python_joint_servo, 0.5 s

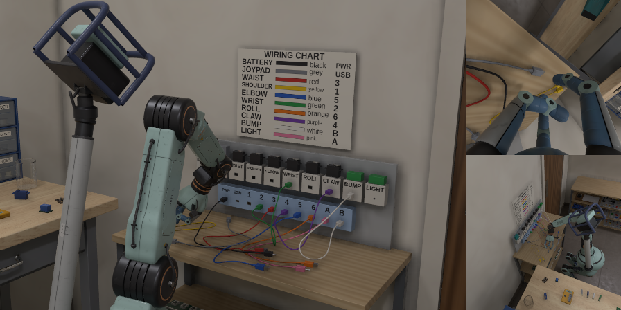R joints -12 -4 116 35 58 -107, 358 201 62, -8 52 -85, -12 84 53, 38, tips 0 28 102, 23 13 147, -23 13 146. Torso joints 48. Base. Camera -942 -800 652, 83 51 -22, 53 -85 1
arm.servo_j([-0.202, -0.063, 2.029, 0.612, 1.006, -1.871])
arm.gripper.move(0.038)
arm.move_thumb(0.000, 0.028, 0.102)
arm.move_index(0.023, 0.013, 0.147)
arm.move_middle(-0.023, 0.013, 0.146)
torso.move(0.048)
base.move(0.000, 0.000, 0.000)

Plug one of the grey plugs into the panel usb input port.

arm.servo_j([-0.198, 0.018, 2.055, 0.638, 0.939, -1.967])
